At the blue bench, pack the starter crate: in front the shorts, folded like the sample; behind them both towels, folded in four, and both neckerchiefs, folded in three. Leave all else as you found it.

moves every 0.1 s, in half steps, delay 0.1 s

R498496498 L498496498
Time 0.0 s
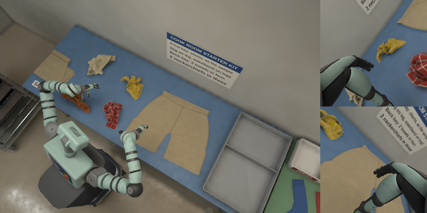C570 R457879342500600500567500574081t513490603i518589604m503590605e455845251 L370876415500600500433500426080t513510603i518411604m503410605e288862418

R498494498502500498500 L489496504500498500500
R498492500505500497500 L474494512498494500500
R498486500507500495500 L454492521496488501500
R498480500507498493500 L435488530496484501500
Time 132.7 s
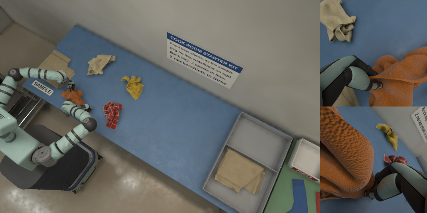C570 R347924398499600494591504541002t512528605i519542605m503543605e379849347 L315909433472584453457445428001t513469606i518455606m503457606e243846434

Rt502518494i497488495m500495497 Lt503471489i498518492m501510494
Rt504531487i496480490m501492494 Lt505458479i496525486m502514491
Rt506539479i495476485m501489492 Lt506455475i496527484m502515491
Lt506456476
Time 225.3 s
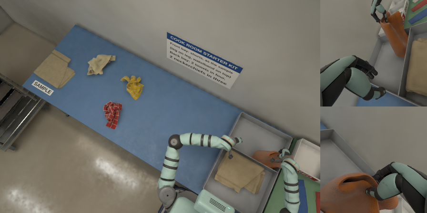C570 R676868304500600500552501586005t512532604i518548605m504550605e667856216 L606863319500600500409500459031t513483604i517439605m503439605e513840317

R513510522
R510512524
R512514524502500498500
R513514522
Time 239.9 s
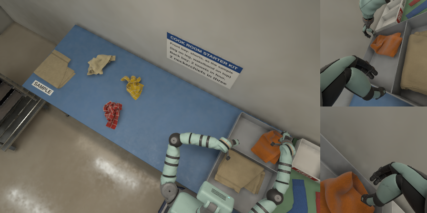C570 R697895337509598515551483584035t513515605i518563605m503563605e659868241 L606877319500600500409500459031t513483604i517439605m503439605e514854323

R485472465491492503500
R482474459491492505500
R479476452491494505500
R478476446491494505500
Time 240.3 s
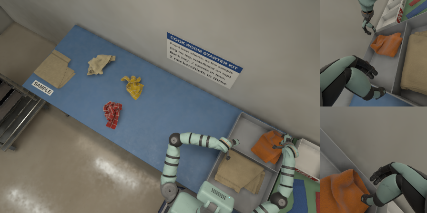C570 R695890330506599510547488588035t513515605i518563605m503563605e663865235 L606877319500600500409500459031t513483604i517439605m503439605e514854323

R475478439491492505500
R472480433491492505500
R472482433491492505500
R477486442493494505500
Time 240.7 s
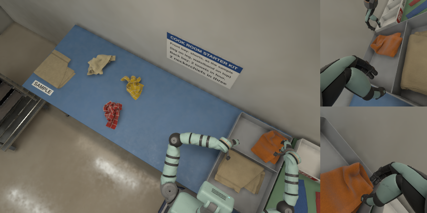C570 R689886315503600504542495591035t513515605i518563605m503563605e670862220 L606877319500600500409500459031t513483604i517439605m503439605e514854323

R482492457495496505500e509490471
R490496476495498503500
R495496493
hold
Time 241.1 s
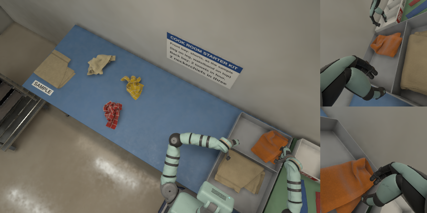C570 R686885308500600501540499592035t513515605i518563605m503563605e671860215 L606877319500600500409500459031t513483604i517439605m503439605e514855323

hold
hold
hold
R498496500
R499496504
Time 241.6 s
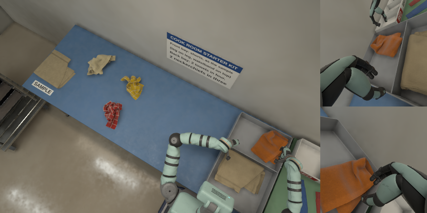C570 R686884308500600500540500592035t513515605i518563605m503563605e671860215 L606877319500600500409500459031t513483604i517439605m503439605e514855323

hold
hold
hold
R490500502500494498500t500496500i500504500m500504500
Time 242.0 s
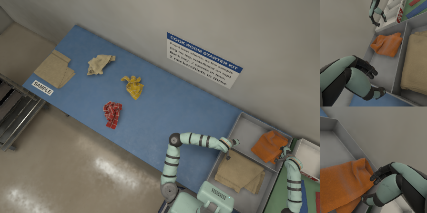C570 R687884309500600500540500592035t513515605i518563605m503563605e671860215 L606877319500600500409500459031t513483604i517439605m503439605e514855323

R481506507498486498500t500494500i500506500m500506500
R472512512496478497500
R465516515496472497500
R463518516496470497500
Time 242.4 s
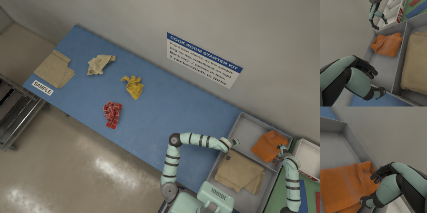C570 R682887311502600499528501596046t513510605i518568605m503569605e671862217 L606877319500600500409500459031t513483604i517439605m503439605e514855323

R465518515496470497500
R467516515496470497500
R468518513494470497500
R470518513495470495500
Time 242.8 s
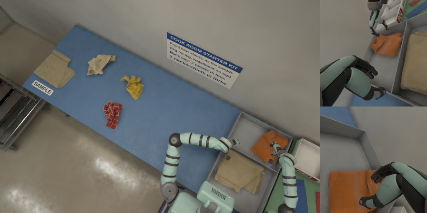C570 R675892315505600495502504600047t513510605i518569605m503569605e670865222 L606877319500600500409500459031t513483604i517439605m503439605e514855323

R470516513497470495500
R472518512496472497500
R474518510496472497500
R476518510496470497500
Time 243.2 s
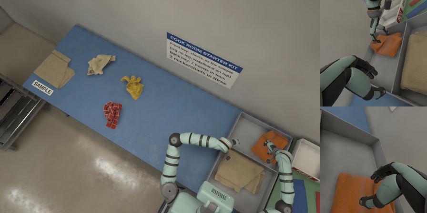C570 R669896317508599494482507598047t513510605i518569605m503569605e669868226 L606877319500600500409500459031t513483604i517439605m503439605e514855323

R476518510495470495500
R478518509497470495500
R481518507499470496500
R481518507497470493500
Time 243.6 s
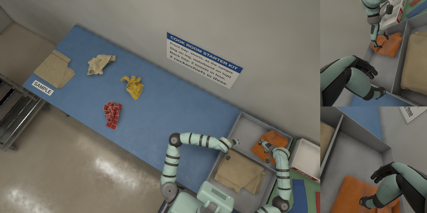C570 R665901320513599494460511591047t513510605i518569605m503569605e666871231 L606877319500600500409500459031t513483604i517439605m503439605e514855323

R481518507497472493500
R483518507499472496500
R483518505499470496500
R485520504497470495500
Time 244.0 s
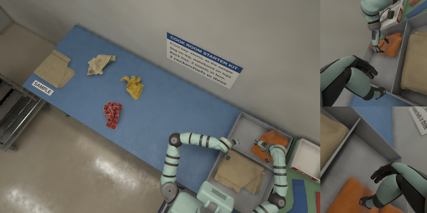C570 R661906322519598496439515578047t513510605i518569605m503569605e663875236 L606877319500600500409500459031t513483604i517439605m503439605e514855323

R485518504497472493500
R488514502499476496500
R492508501498484498500
R494502499500492498500
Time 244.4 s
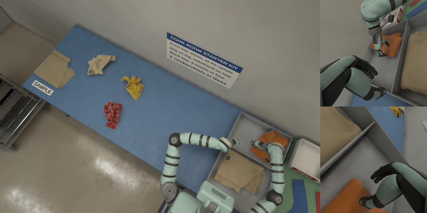C570 R659910323522598498427518566047t513510605i518569605m503569605e661877239 L606877320500600500409500459031t513483604i517439605m503439605e514855323

R498498498
hold
hold
R498502498
R498506498
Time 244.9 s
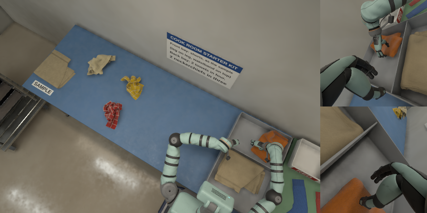C570 R659911323523597498426518565047t513510605i518569605m503569605e661878240 L606877319500600500409500459031t513483604i517439605m503439605e514855323

R498512498
R498516498
R496516497
R496516497
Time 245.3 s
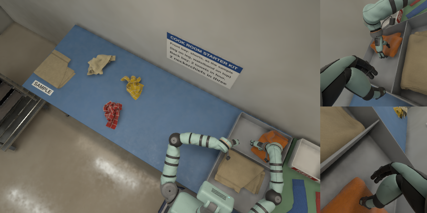C570 R659914324523597498426518565047t513510605i518569605m503569605e661880240 L606877319500600500409500459031t513483604i517439605m503439605e514855323

R498518498
R498518498
R498518498
R496516497e495504505
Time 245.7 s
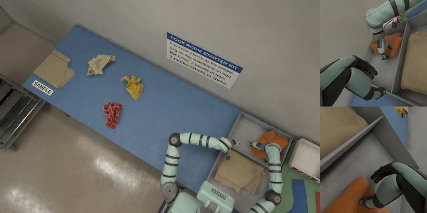C570 R659919324523597498426518565047t513510605i518569605m503569605e661882239 L606877319500600500409500459031t513483604i517439605m503439605e514855323

R496512497
R499508496
hold
hold
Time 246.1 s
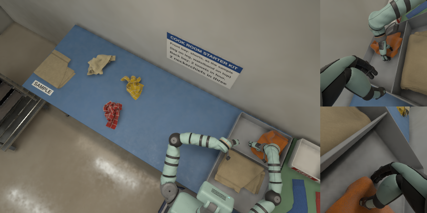C570 R659922323523597499426518565048t512509604i518569605m503569605e662882239 L606877319500600500409500459031t513483604i517439605m503439605e514854323

hold
Rt501507500i500495500m500495500
hold
Rm500495500
Rt500505500i500495500m500495500
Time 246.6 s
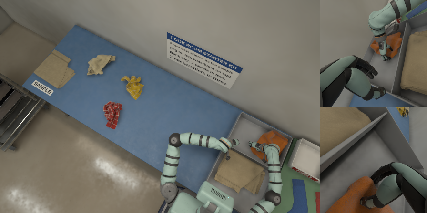C570 R659922323523597499426518565042t512511605i517566605m503566605e662882239 L606877319500600500409500459031t513483604i517439605m503439605e514854323

Rt500505500m500495500
Ri500496500m500495500
Rt501505500i500496501m500495500
Rt501506500m500495500
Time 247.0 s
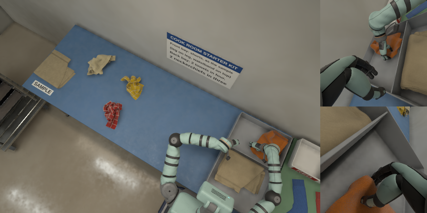C570 R659922323523597498426519565035t512513605i517561605m503560605e662882239 L606877319500600500409500459031t513483604i517439605m503439605e514854323

Ri500495500m500495500
Rt501506500i500493500m500495500
Rt501507500i500493500m500494500
Rt501502500i500494500m500494500
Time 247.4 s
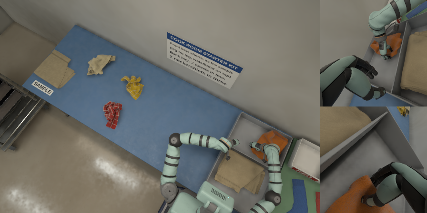C570 R659922323523597498426519565029t512514605i517556606m503554605e662882239 L606877319500600500409500459031t513483604i517439605m503439605e514854323

Ri500493500m500494500
Ri500493499m500494499
Ri500493499m500494499
Ri500493499m500494499
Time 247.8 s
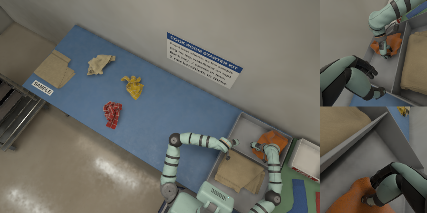C570 R659922323523597498426519565021t511514605i517548606m503548606e661882239 L606877319500600500409500459031t513483604i517439605m503439605e514854323

Rm500495500
Ri500495499m500495500
Ri500495499m500494500
hold
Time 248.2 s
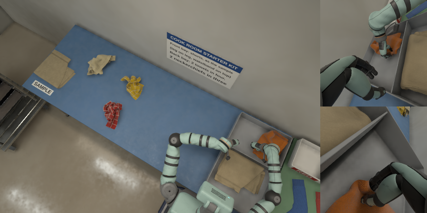C570 R659922323523597498426519565017t512513605i518543605m503543606e661882239 L606877319500600500409500459031t513483604i517439605m503439605e514854323

Rt501514498m501496498
Rt503528493i498488494m501492495
Rt504540486i497480489m502488492
Rt505541483i496478487m502486492
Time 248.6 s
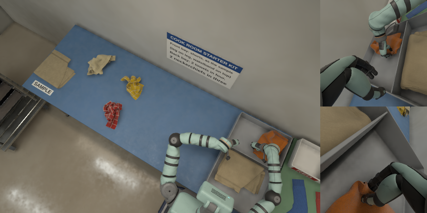C570 R659922323523597498426519565009t512518605i518539605m503540606e661882239 L606877319500600500409500459031t513483604i517439605m503439605e514854323

Ri496482489
Rt505536483i496480487
R500502498t505537482i496479486
R501502496
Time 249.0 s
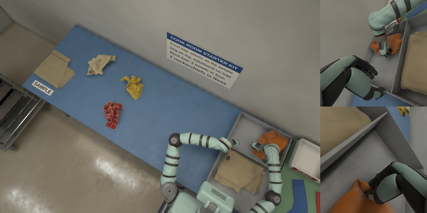C570 R659922323523597498426519565001t513524604i518537604m503537605e662882239 L606877319500600500409500459031t513483604i517439605m503439605e514854323

R501500496
Rt505537482
R501502496
hold
R503502496
hold
hold
R503502496
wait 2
R503502494
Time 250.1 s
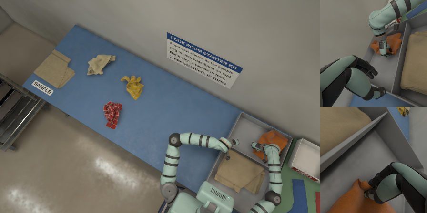C570 R660922323523597498426519565000t513525604i518538604m503537605e662882239 L606877319500600500409500459031t513483604i517439605m503439605e514854323

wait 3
R503502496
hold
hold
R501496496500500502500
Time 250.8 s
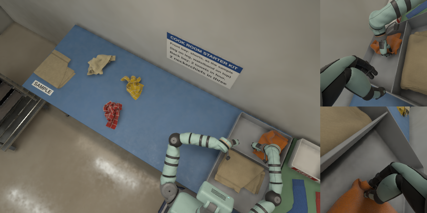C570 R660922323523597498426518565000t513525604i518538604m503537605e662882238 L606877319500600500409500459031t513483604i517439605m503439605e514854323

R501488496500498502500i496478486
R501480494501496504500
R497474491501496504500
R495472491501496504500
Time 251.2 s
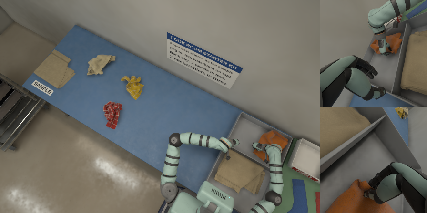C570 R660919322520598499424516563000t513525604i518538604m503537605e662881238 L606877320500600500409500459031t513483604i517439605m503439605e514854323

R493474491503496507500
R493476491
R494478489501498504500
R494478489501496506500
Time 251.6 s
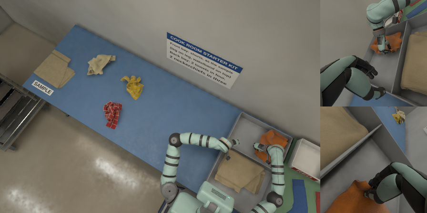C570 R659914320517599501422512562000t513525604i518538604m503537605e663880236 L606877319500600500409500459031t513483604i517439605m503439605e514854323

R494482487501496506500
R492484487501496504500
R492484485499494504500
R491484482499494504500
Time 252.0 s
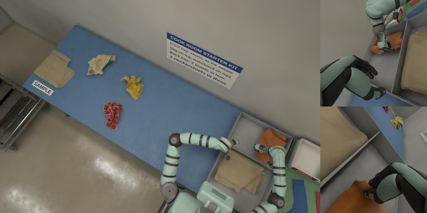C570 R658911318513599502420509559000t513525604i518538604m503537605e664879235 L606877319500600500409500459031t513483604i517439605m503439605e514854323

R489486480499496504500
R489488478499496504500
R489490478499494504500
R489492482
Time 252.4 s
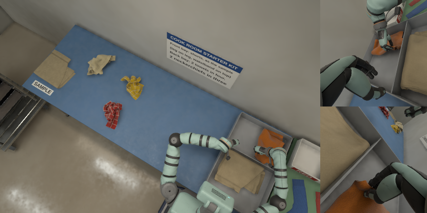C570 R656909314510599502418507556000t513525604i518538604m503537605e666879232 L606877319500600500409500459031t513483604i517439605m503439605e514854323

R492494487500498502500
R495496491
hold
hold
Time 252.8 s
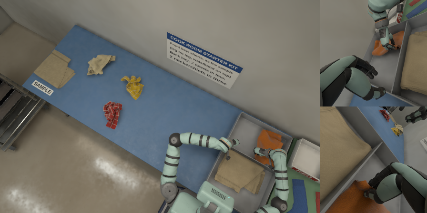C570 R655908312509600502417506555000t513525604i518538604m503537605e668879230 L606877319500600500409500459031t513483604i517439605m503439605e514854323

hold
R496500501
R495504503
R495510505498500498500
R495512509
